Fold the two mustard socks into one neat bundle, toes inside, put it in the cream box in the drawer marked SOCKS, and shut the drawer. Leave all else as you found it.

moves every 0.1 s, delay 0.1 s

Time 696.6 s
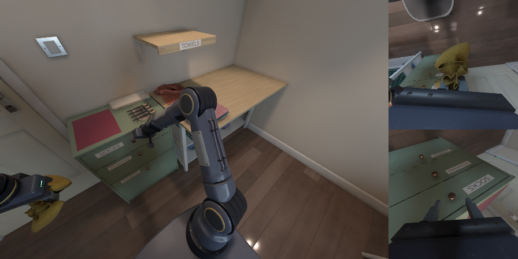C545 R412646378432571518433450445060e501553334 L393603281491598519409500458014e424533197 E460545

R481516509
R483514506
R485512505
R487511505
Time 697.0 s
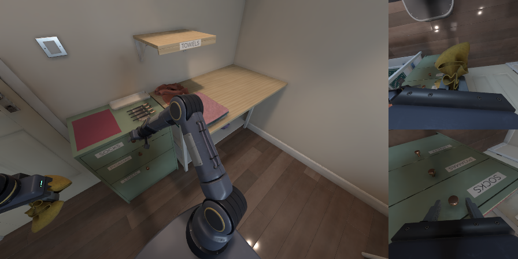C545 R405654382433572518433450445060e493561338 L393603281491598519409500458014e424533197 E460545

R492506503
R497502501
hold
hold
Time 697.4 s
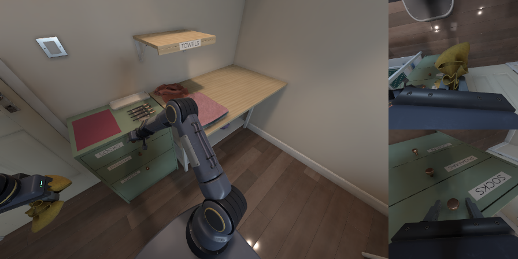C545 R400658383433572518433450445060e489565339 L392603281491598519409500458014e424533197 E460545

hold
R498500502500500501460
R498499502501500501460
R498499502501500501460
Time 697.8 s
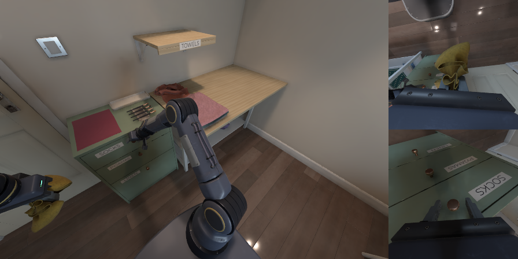C545 R400658383432572518433450445060e489565340 L392603281491598519409500458014e424533198 E460545

R498499501501500501460
R497498501500500501460
R498499502501500500471
hold
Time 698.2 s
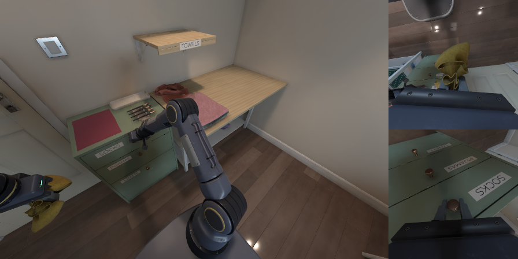C545 R400658383432571518433450445027e490565340 L392603281491598519409500458014e424533198 E460545

hold
hold
R502499497
R508499490
R517499479
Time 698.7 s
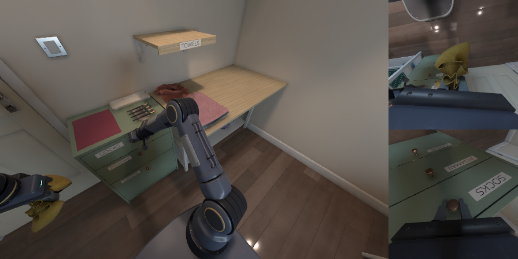C545 R401658383432571519433450445027e490565339 L393603281491598519409500458014e424533197 E460545

R525499469
R532500460498499500500
R531500461
R531500463
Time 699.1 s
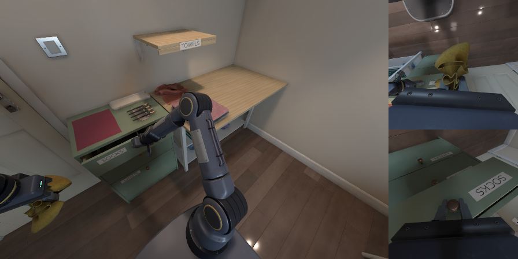C545 R409658372432571520433451445027e502561341 L393603281491598519409500458014e425533197 E460545

R531500462
R531500462
R531500462
R531500463
